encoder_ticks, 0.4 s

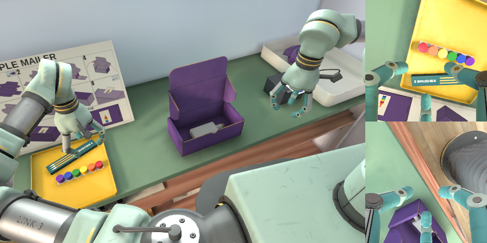R joints 110 49 -97 124 -109 109 90, 393 -211 177, 0 0 -100, -64 77 0, 45, tips 0 -31 147, 26 15 147, -26 15 147. L joints 74 64 -63 100 -142 129 135, 468 404 104, 0 0 -100, -84 54 0, 63, tips 0 40 147, 34 -19 147, -34 -20 147. Torso joints 317. Base. Camera -33 234 665, 67 -18 -73, -26 -97 0
3302,2604,946,3464,803,3286,3075,45,0,-31,147,26,15,147,-26,15,147,2887,2770,1327,3188,436,3519,3587,63,0,40,147,34,-19,147,-34,-20,147,317,0,0,2048

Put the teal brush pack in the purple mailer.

3302,2604,946,3465,803,3287,3075,45,0,-31,147,26,15,147,-26,15,147,2908,2765,1306,3023,426,3484,3484,63,0,40,147,34,-20,147,-35,-20,147,317,0,0,2048
